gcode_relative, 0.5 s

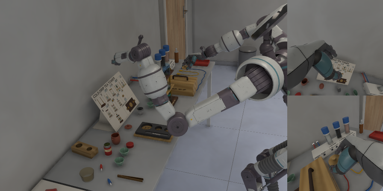R 929 -230 171, 27 68 -68, 93 -38 -1, 32, tips 22 22 153, 22 94 155, 9 54 85. L 752 536 515, 54 -58 -62, -73 -68 0, 68, tips 22 -14 154, 34 -103 155, 9 -102 155. Base. Camera -613 1602 1189, 67 -58 -47, -68 -72 -8

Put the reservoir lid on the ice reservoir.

T1 G91 G1 X-55.8 Y79.1 Z73.0 A0.3 B0.0 C2.2 S16.6
T1 M100 (middle) 0.0 0.1 -4.5
T2 G91 G1 X0.0 Y0.0 Z0.0 A0.0 B0.0 C0.0 S69.0
